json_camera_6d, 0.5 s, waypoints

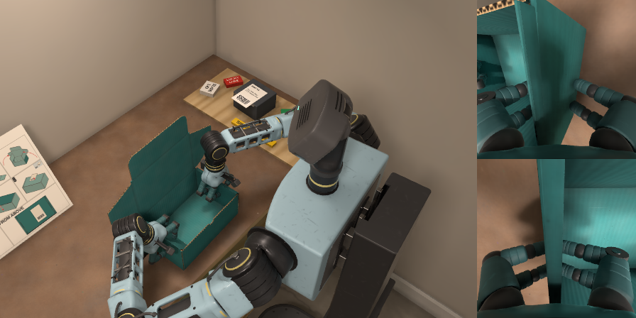R -72 110 1609, -2 67 74, -61 58 -54, 5, tips 19 -12 107, 19 9 107, -19 9 107, -19 -12 108. L -211 242 1478, 28 30 91, -53 84 -11, 41, tips 18 29 116, 19 -28 115, -19 -28 115, -19 27 115. Base. Camera 1311, 2 -67 -74
{"right": {"position": [-0.072, 0.110, 1.609], "rotation": [0.794, 0.462, -0.394, -0.607, 0.582, -0.540], "gripper": 0.005, "thumb": [0.019, -0.012, 0.107], "index": [0.019, 0.009, 0.107], "middle": [-0.019, 0.009, 0.107], "ring": [-0.019, -0.012, 0.108]}, "left": {"position": [-0.211, 0.242, 1.478], "rotation": [0.797, 0.455, -0.397, -0.533, 0.839, -0.107], "gripper": 0.041, "thumb": [0.018, 0.029, 0.116], "index": [0.019, -0.028, 0.115], "middle": [-0.019, -0.028, 0.115], "ring": [-0.019, 0.027, 0.115]}, "base": [0.000, 0.000, 0.000]}

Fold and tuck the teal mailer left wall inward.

{"right": {"position": [-0.072, 0.109, 1.609], "rotation": [0.795, 0.462, -0.394, -0.606, 0.583, -0.541], "gripper": 0.000, "thumb": [0.019, -0.009, 0.106], "index": [0.019, 0.006, 0.104], "middle": [-0.019, 0.005, 0.104], "ring": [-0.019, -0.005, 0.104]}, "left": {"position": [-0.218, 0.257, 1.482], "rotation": [0.797, 0.455, -0.397, -0.602, 0.658, -0.452], "gripper": 0.025, "thumb": [0.019, 0.022, 0.110], "index": [0.019, -0.018, 0.108], "middle": [-0.019, -0.018, 0.108], "ring": [-0.019, 0.018, 0.108]}, "base": [0.000, 0.000, 0.000]}
